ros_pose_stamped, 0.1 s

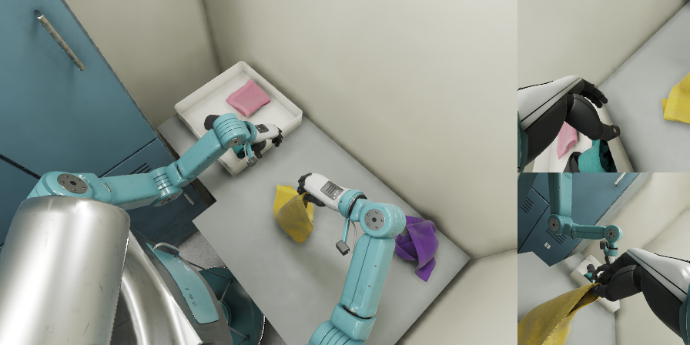R 489 -12 1038, -3 43 -90, -8 90 43, 0, tips 20 35 125, 21 51 126, 6 47 126. L 540 194 933, 0 0 -100, -100 0 0, 52, tips 15 -13 124, 21 -80 125, 4 -81 125. Base. Camera 258 -181 1744, 23 37 -90, 76 -64 -7
right_pose: {position: {x: 0.4886, y: -0.0120, z: 1.0377}, orientation: {x: 0.044, y: -0.974, z: -0.221, w: 0.008}}
right_gripper: {position: 0.0000}
right_thumb: {thumb_x: 0.0195, thumb_y: 0.0354, thumb_z: 0.1254}
right_index: {index_x: 0.0210, index_y: 0.0508, index_z: 0.1255}
right_middle: {middle_x: 0.0065, middle_y: 0.0472, middle_z: 0.1258}
left_pose: {position: {x: 0.5401, y: 0.1941, z: 0.9327}, orientation: {x: -0.706, y: 0.708, z: 0.001, w: 0.001}}
left_gripper: {position: 0.0523}
left_thumb: {thumb_x: 0.0152, thumb_y: -0.0132, thumb_z: 0.1242}
left_index: {index_x: 0.0208, index_y: -0.0803, index_z: 0.1254}
left_middle: {middle_x: 0.0040, middle_y: -0.0807, middle_z: 0.1253}
base: {forward: 0.0000, left: 0.0000, turn_left: 0.000}

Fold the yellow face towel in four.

right_pose: {position: {x: 0.4767, y: -0.0172, z: 1.0224}, orientation: {x: 0.049, y: -0.978, z: -0.202, w: 0.007}}
right_thumb: {thumb_x: 0.0182, thumb_y: 0.0677, thumb_z: 0.1113}
right_index: {index_x: 0.0190, index_y: 0.0308, index_z: 0.1154}
right_middle: {middle_x: 0.0048, middle_y: 0.0366, middle_z: 0.1198}
left_pose: {position: {x: 0.5402, y: 0.1942, z: 0.9327}, orientation: {x: -0.706, y: 0.708, z: 0.001, w: 0.001}}
left_gripper: {position: 0.0526}
left_thumb: {thumb_x: 0.0151, thumb_y: -0.0125, thumb_z: 0.1241}
left_index: {index_x: 0.0209, index_y: -0.0808, index_z: 0.1252}
left_middle: {middle_x: 0.0040, middle_y: -0.0808, middle_z: 0.1257}
